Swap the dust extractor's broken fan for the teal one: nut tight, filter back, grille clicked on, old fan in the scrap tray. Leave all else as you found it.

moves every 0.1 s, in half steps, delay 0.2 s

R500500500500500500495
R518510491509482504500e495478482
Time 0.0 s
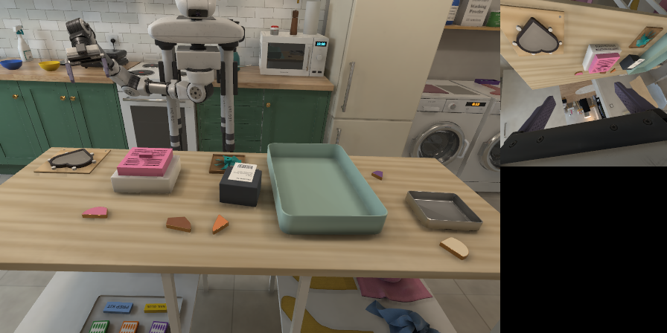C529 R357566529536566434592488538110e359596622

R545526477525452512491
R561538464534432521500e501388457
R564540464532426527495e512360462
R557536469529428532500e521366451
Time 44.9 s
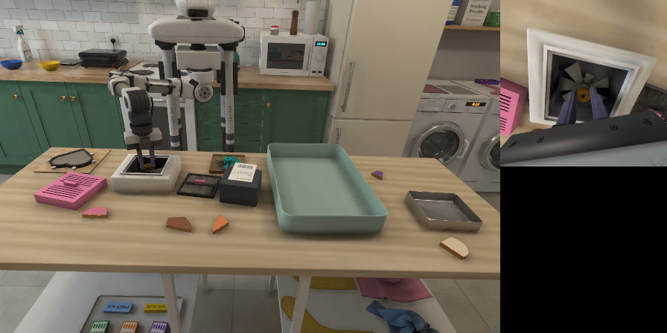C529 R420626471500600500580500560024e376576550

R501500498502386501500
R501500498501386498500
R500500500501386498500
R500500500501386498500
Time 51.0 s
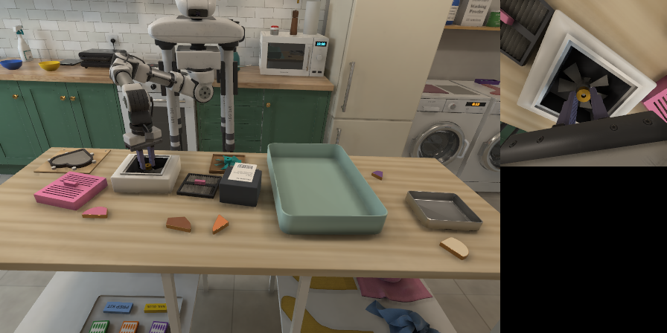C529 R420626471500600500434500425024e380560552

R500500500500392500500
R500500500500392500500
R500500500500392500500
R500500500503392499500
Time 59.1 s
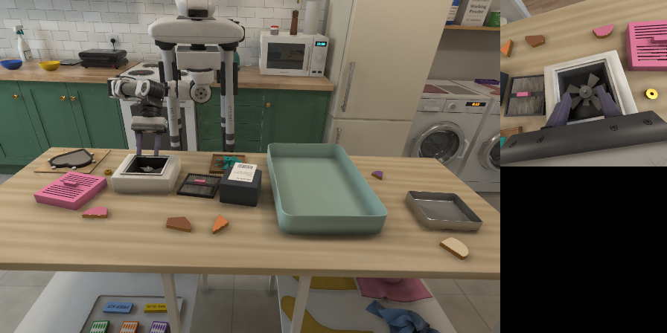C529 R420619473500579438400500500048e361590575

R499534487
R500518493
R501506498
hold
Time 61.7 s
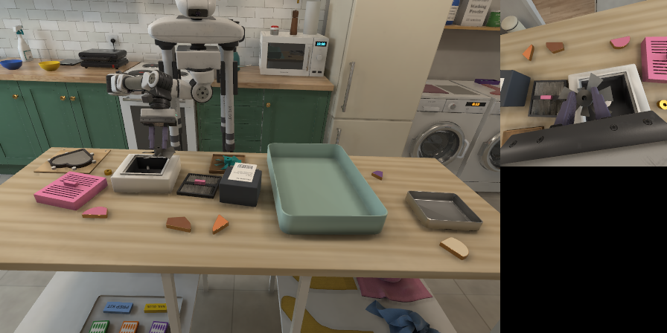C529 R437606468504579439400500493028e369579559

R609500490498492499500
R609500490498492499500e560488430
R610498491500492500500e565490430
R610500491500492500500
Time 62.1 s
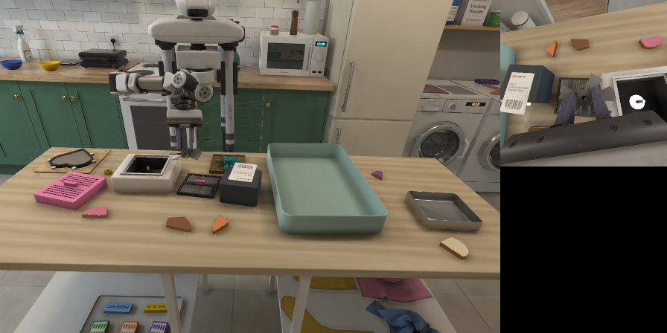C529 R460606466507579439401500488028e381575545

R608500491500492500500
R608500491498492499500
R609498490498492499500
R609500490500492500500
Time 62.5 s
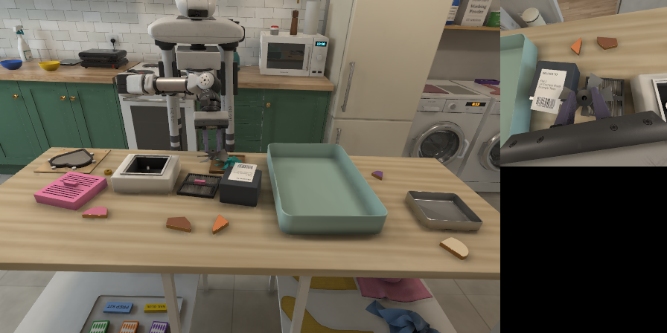C529 R483606464511579440402500482028e396572531

R609500490500492500500e588496453
R609500492500492500500e590500457
R609500492498492499500e591502463
R609498490498494499500e594498469
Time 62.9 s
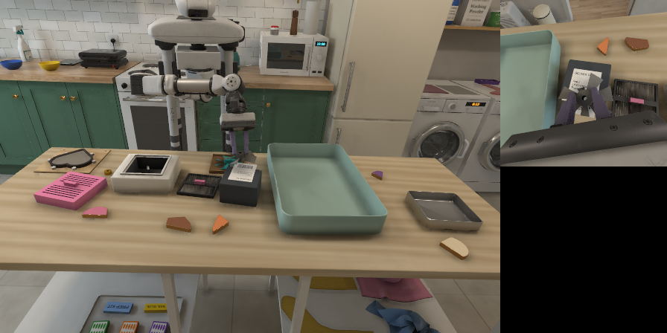C529 R506606462514579440403500477028e415570522

R609500490498494499500e595500475
R610498491500492500500e598502480
R609500492500492500500e597502486
R608500491498492499500e599506490
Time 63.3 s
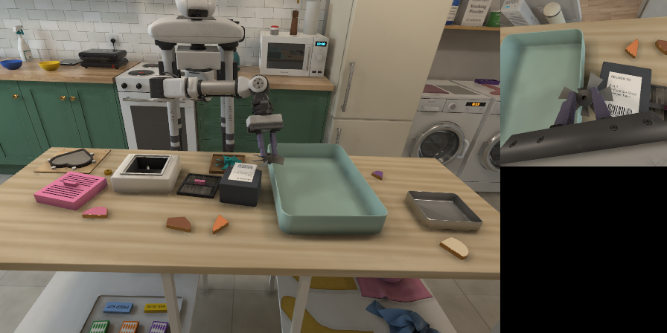C529 R529606460517579441404500473028e435570516

R608498491498492499500
R608500491500492500500
R609498490500492500500
R609498490498492499500
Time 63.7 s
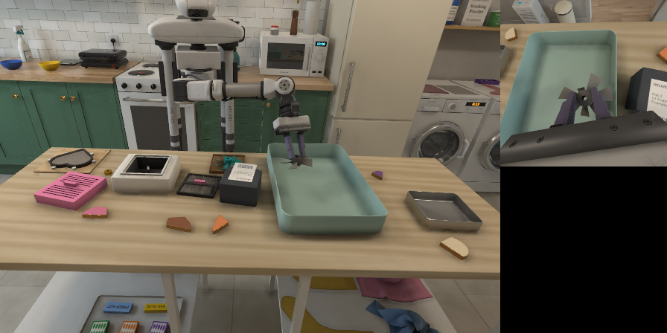C529 R552606458520579442406500467028e457572515

R601500491498492499500
R564500495
R524498497
R499498497
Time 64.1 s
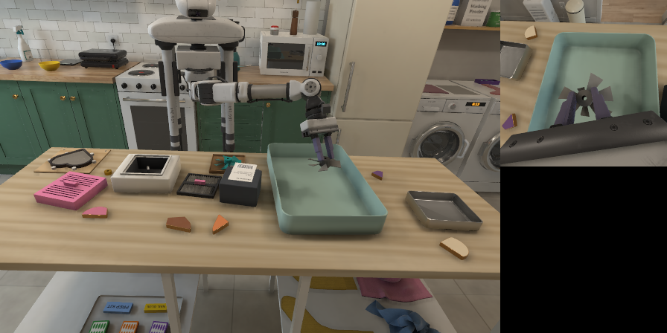C529 R574606456523579443408500462028e477573519

hold
hold
hold
B501501500
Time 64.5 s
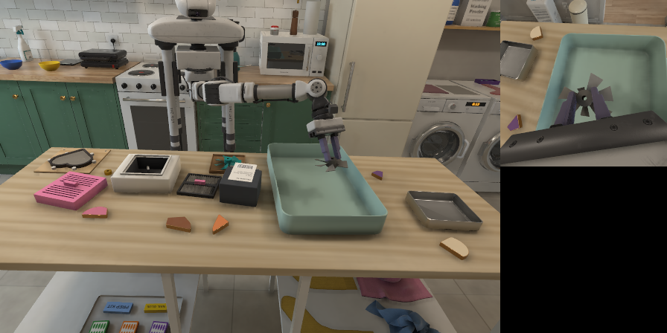C529 R575606456524579443408500462028e477573519

B502505500
B504510500
B507516500
B509521500
B511526500
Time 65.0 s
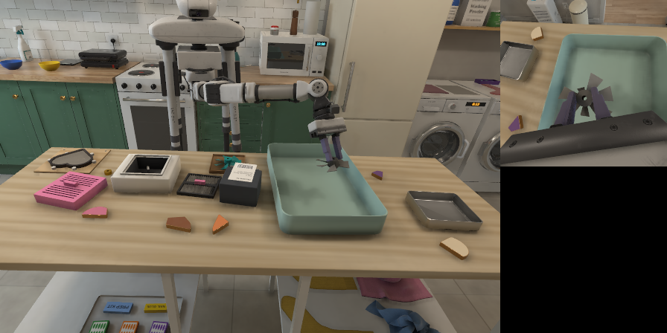C529 R577606455524579443408500462028e481573519

B513530500
B515533500
B516537500
B517540500
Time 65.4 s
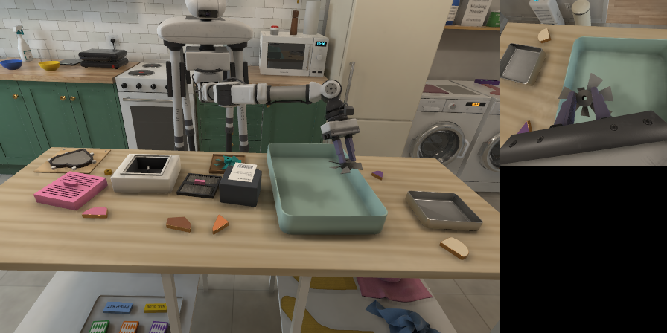C529 R589606452524579443408500462028e494573515

B518542500
B519543500
B519544499
B519544499
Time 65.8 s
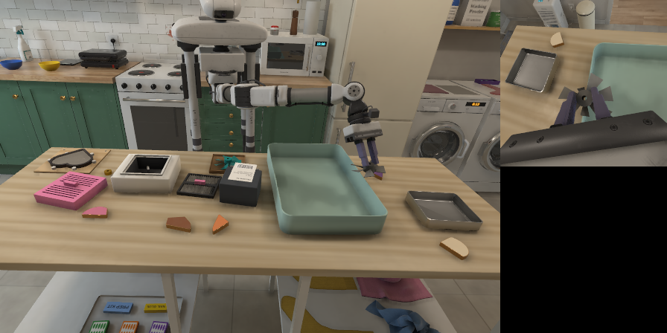C529 R607606448524579443408500462028e512573511

B519543500
B518542500
B517540500
B516538500
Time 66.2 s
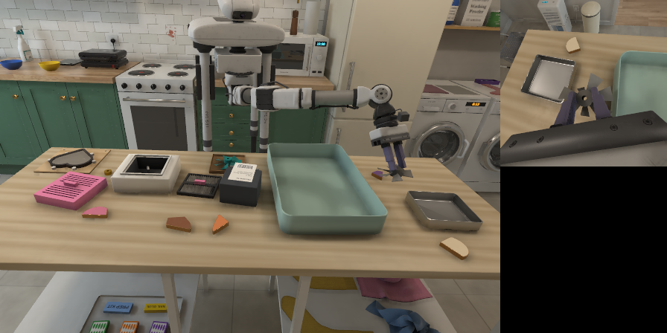C529 R626606443524579443408500462028e531573506

B515535500
B514531500
B512526500
B510522500
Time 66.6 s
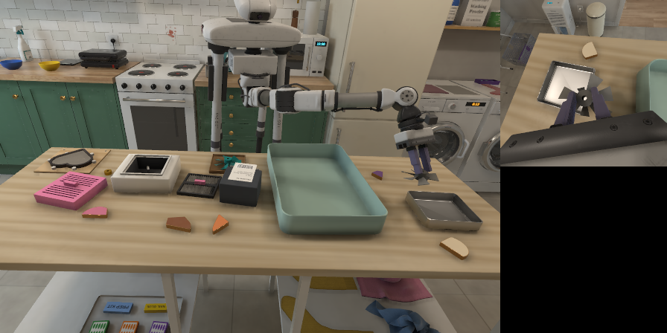C529 R643606439523579443407500462028e547573502

B507517500
B505512500
B503506500
hold
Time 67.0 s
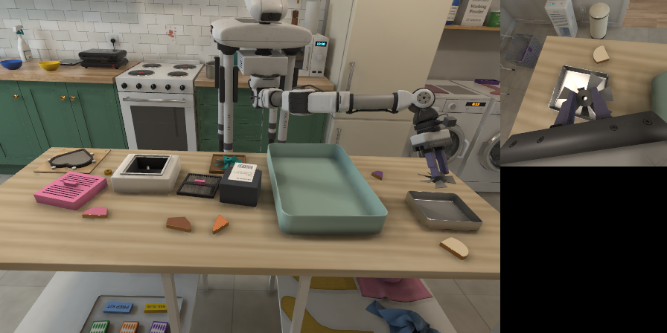C529 R652606437523579443407500462028e555573500

hold
hold
hold
hold
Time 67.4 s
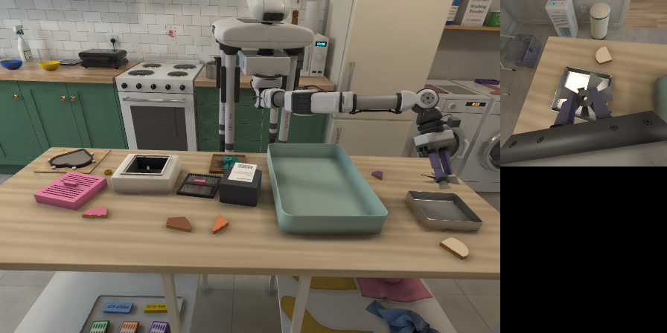C529 R653606436524579443407500462028e555573500

R511526491
R522552481
R529568476
R526566479
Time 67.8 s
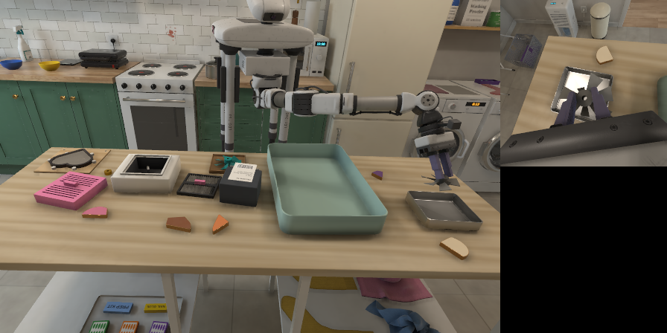C529 R655611435523579443407500462028e558576501

R517568485
R511566491
R506558495
R503544499
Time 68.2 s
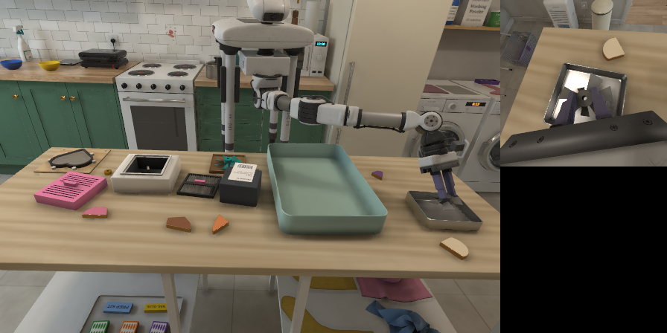C529 R659626431523579443407500462028e563584501

R500524500
R498512499500500500519
hold
hold
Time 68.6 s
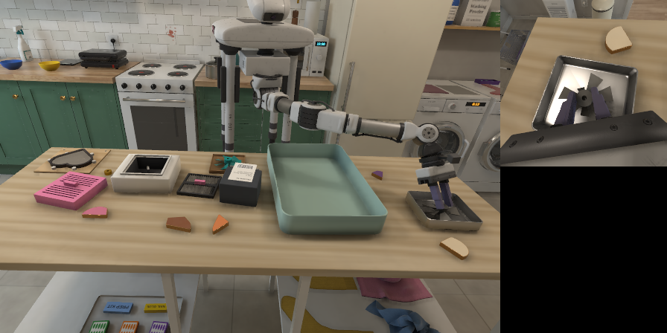C529 R659632431524579443407500462028e564587501

hold
hold
hold
hold
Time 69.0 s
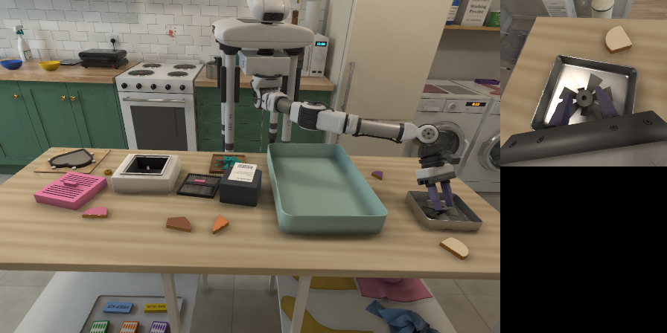C529 R659632431524579443407500462047e563587501

hold
R500484500
R500466500
R500456500
R495456504
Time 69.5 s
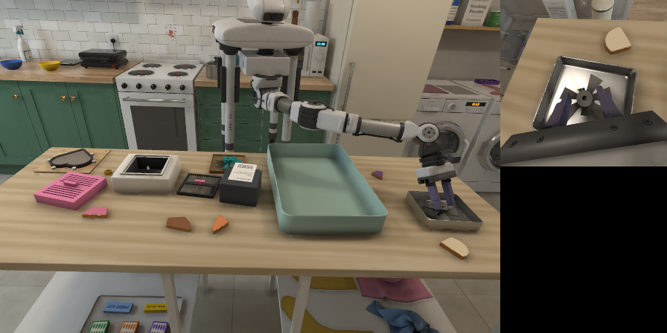C529 R659629431523579443407500462047e564585501

R472444517508502503500
R443432531515506506500
R417436543520508509500
R406456549522508507500
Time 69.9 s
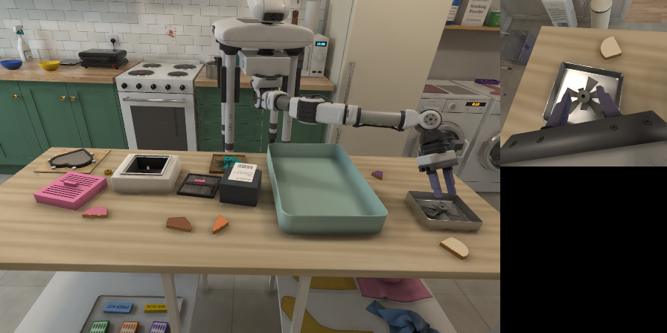C529 R654617434521582447407500464047e559578500

R398478554522508507500e410482480
R394492556522508507500
R392502555522508507500
R392504555522508507500
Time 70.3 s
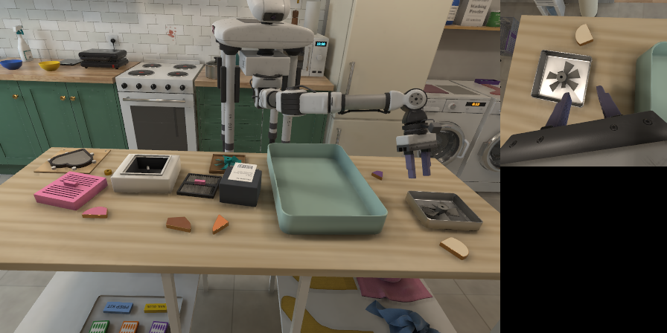C529 R633611445514590458405500469047e540573496

R393504558520506506500
R393502558520506506500
R393502558523508506500
R393504558523508506500
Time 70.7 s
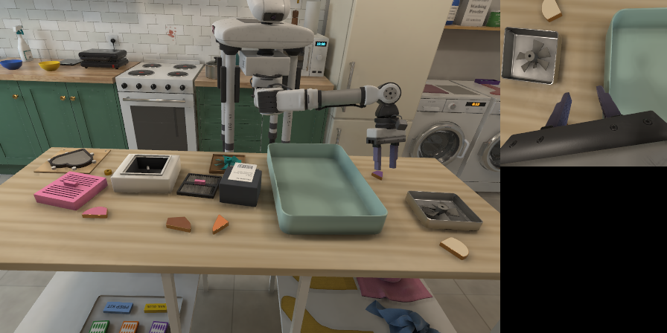C529 R611611456509595470404500473047e520572496

R393504558521506505500
R393502558521506505500
R393502558521508505500e412494529
R394502559521508505500e411484538
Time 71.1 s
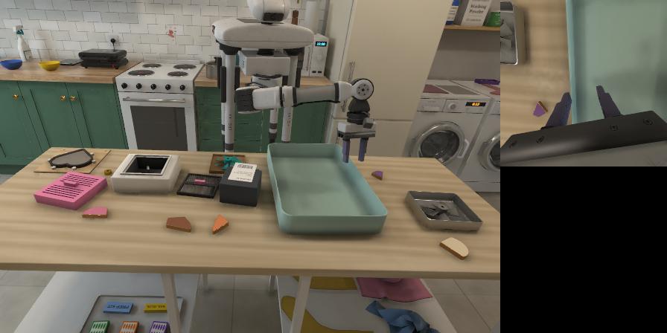C529 R589611468504599484403501478047e501572499

R394502559521508505500e413490542
R402500554521506505500
R437500535515504503500
R475500515
